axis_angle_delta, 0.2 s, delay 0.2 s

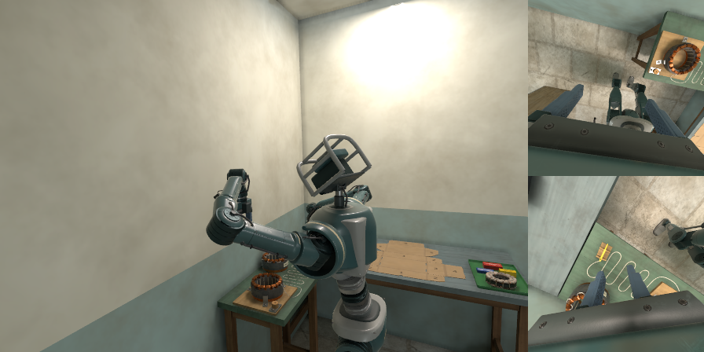R 333 -519 190, 1 0 -100, -73 68 -1, 39. L 351 201 466, 0 0 -100, 0 -100 0, 110. Base. Camera -259 1061 791, 50 -86 -11, -87 -49 -5

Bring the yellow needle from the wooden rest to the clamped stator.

right position: 5.5 -1.7 -9.4; rotation: 0.01 -0.01 -1.00 32.8
left position: 0.0 0.0 0.0; rotation: 0.89 0.07 0.45 0.2
